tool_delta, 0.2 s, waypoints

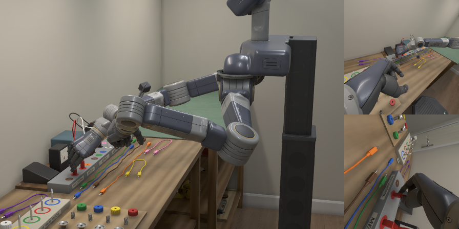R -350 620 1748, -56 81 17, -32 -2 -95, 0, tips 2 44 121, 16 55 125, 6 45 63, -10 43 56, -22 42 51. L -114 440 1482, 39 70 59, 83 0 -56, 13, tips 15 -27 125, 15 -67 125, 6 -43 74, -10 -40 66, -21 -39 59. Base. Camera 681, 0 24 97, 100 0 0

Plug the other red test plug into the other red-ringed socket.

R509495508502501499500t514514495i504481491m500500501r500500500l500500500 L500499500500500500499t501500500i500500500m500500499r500500499l500500500 B500500500
